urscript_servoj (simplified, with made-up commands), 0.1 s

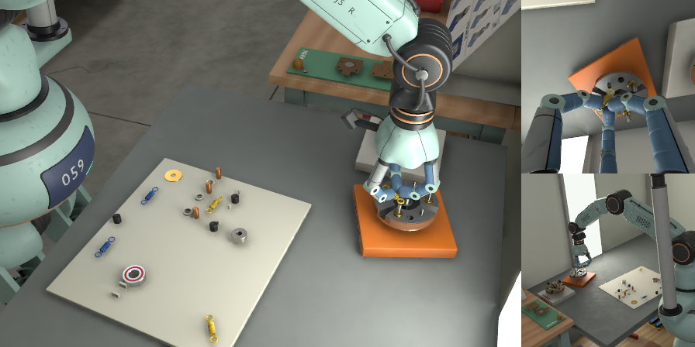R joints -6 54 66 1 53 -44, 632 76 85, 2 3 -100, 65 76 3, 6, tips 0 -16 133, 7 4 133, -7 4 133. Torso joints 302. Base. Camera 639 -614 717, -24 70 -67, 95 32 0
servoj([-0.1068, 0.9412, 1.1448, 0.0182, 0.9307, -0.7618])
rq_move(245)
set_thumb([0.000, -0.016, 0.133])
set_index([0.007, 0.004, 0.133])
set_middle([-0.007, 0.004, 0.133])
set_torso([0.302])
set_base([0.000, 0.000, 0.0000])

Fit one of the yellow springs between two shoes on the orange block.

servoj([-0.1057, 0.9390, 1.1555, 0.0203, 0.9150, -0.7557])
rq_move(255)
set_thumb([0.000, -0.012, 0.130])
set_index([0.002, 0.001, 0.129])
set_middle([-0.001, 0.001, 0.129])
